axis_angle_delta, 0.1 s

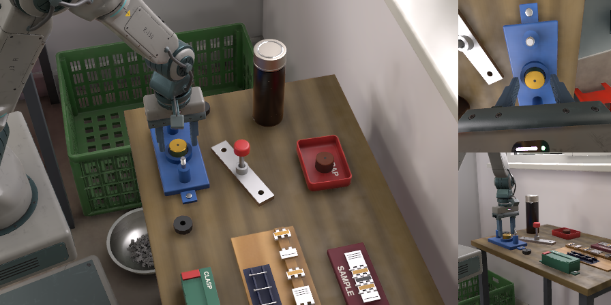R 431 2 52, -1 0 -100, -98 21 1, 54. Base. Camera 102 -978 1180, 27 60 -75, 90 -43 -2

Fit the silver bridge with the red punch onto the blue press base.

position: 1.0 -1.0 3.8; rotation: -0.84 0.07 0.54 6.0
base: 0.0 0.0 0.0
